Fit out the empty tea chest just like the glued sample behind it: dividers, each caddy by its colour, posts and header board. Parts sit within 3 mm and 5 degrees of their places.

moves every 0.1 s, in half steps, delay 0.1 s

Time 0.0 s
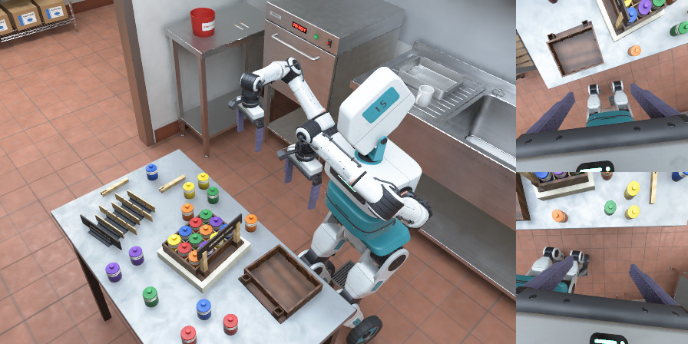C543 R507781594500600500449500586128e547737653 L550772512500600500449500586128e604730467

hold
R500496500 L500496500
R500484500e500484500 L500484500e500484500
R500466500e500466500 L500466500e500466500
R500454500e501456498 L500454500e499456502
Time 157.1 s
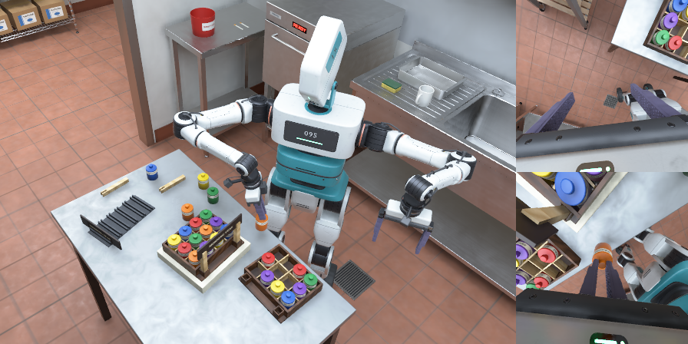C543 R524821528525597498510499599017e447753579 L628790474500600500406500535128e682744522

R582478408498528499500
R569478397497530501500
R553478386497530501500
R536478379497528498500e574486444
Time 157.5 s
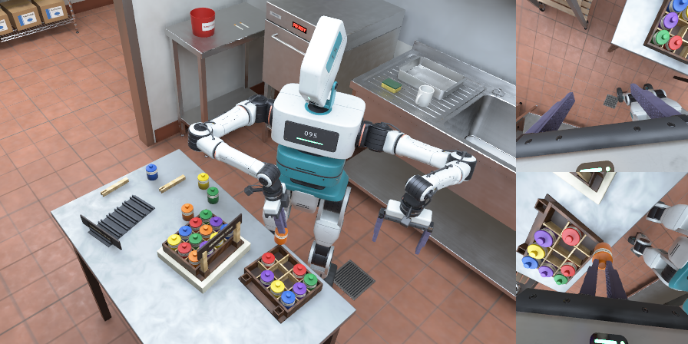C543 R541816507524597493531499595017e463750560 L628790474500600500406500535128e682744522

R518478377497528498500
R507480379497526501500
R501486392497522501500
R498496410497520501500
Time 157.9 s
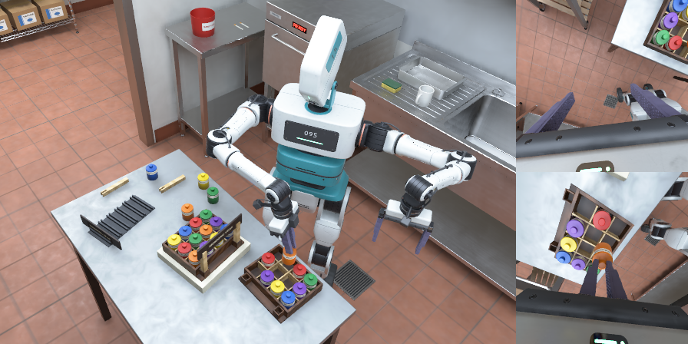C543 R545812481523597489549498587017e480748548 L628790474500600500406500535128e682744522

R496518437497514501500
R497538462497508501500
R496544481
R497536493
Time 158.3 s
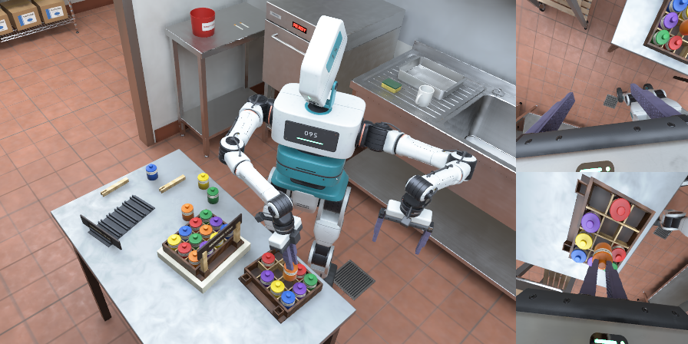C543 R545816470522597486557499582017e491751543 L628790474500600500406500535128e682744522

R498520499497500501500
hold
hold
hold
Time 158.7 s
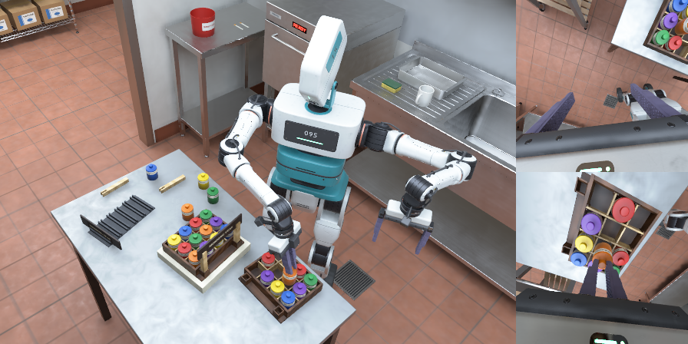C543 R545820469521597485557500582017e491754543 L628790474500600500406500535128e682744522

R497504501
R497510501
R500512500
R500512500
R500516500502500501500
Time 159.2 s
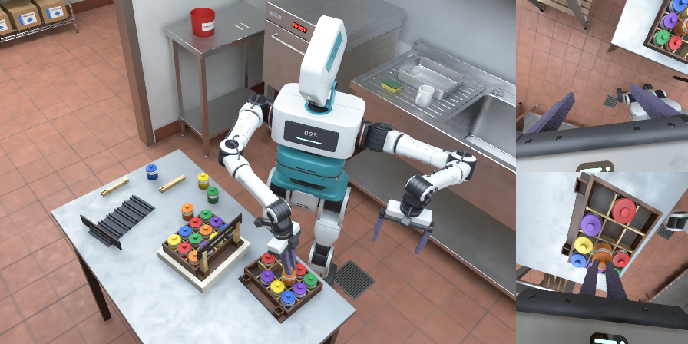C543 R545822469521597485557500582017e491755543 L628790474500600500406500535128e682744522

R500518500
R500516500
R500514500
hold
